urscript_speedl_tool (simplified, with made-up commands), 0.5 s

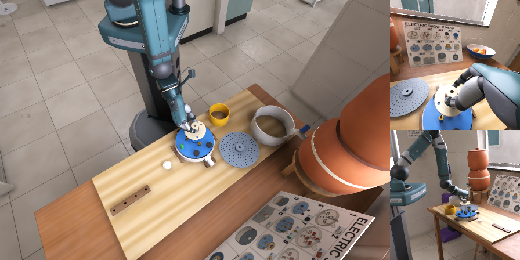R 8 585 369, 54 84 -6, -11 0 -99, 14, tips 16 26 124, 16 64 125, 6 45 63. Base. Camera 748, 1 86 52, 100 -2 0

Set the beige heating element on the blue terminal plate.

speedl(in_tool([-0.021, 0.000, 0.033, 0.00, 0.00, 0.00]), a=5)
rq_move(255)
set_thumb([0.000, 0.000, 0.000])
set_index([0.000, 0.000, 0.000])
set_middle([0.000, 0.000, 0.000])
set_base([0.000, 0.000, 0.000])
